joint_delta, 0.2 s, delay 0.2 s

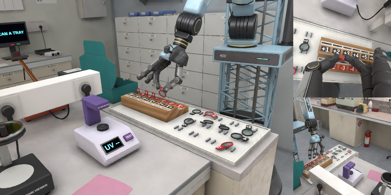R joints -11 25 -19 128 -11 0 92, 681 -100 128, 46 -18 -87, 3 -98 21, 13, tips 0 -20 175, 30 104 173, 0 16 177, -30 97 176. Torso joints 597. Camera 1427 468 430, -70 -62 -35, -65 76 -5

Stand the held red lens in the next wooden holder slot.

R390531376590574285503487t500507498i500504497m500490496r500500500
